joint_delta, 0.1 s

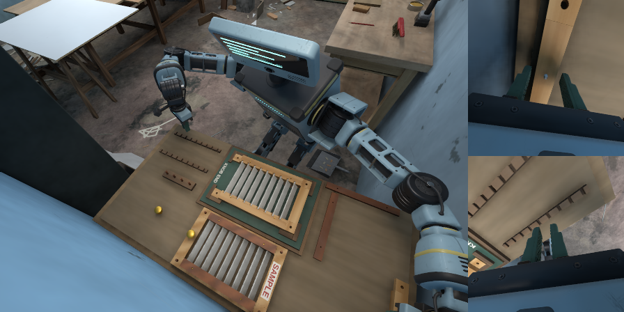R joints 135 47 -85 110 -77 101 67, 475 -218 979, 0 0 -100, -5 -100 0, 16. L joints 144 77 -111 47 -86 93 -10, 425 751 904, 0 0 -100, 36 -93 0, 48. Torso joints 333. Base. Camera 698 423 1675, -33 -45 -83, -75 66 -6

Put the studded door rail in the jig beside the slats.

R500500500500500500500500 L500500500500500500495460 B500500500
